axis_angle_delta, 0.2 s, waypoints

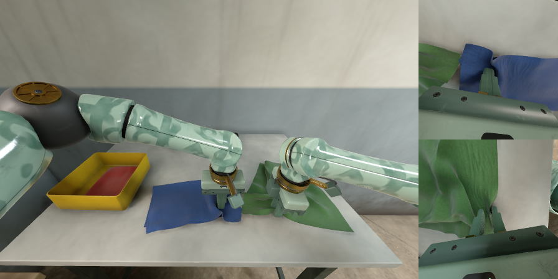R 468 -200 853, 6 -1 -100, -99 10 -6, 17. L 484 -37 854, 1 -1 -100, -1 100 -1, 0. Base. Head 0 32. Camera 223 -1 1243, 85 0 -52, 0 -100 0

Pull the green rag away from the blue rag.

right position: 0.6 0.0 -0.2; rotation: 0.01 -0.89 -0.46 1.1; gripper: 1.2
left position: 0.0 0.3 -1.6; rotation: 0.86 0.48 -0.18 0.8; gripper: 0.0
head: -0.1 0.0
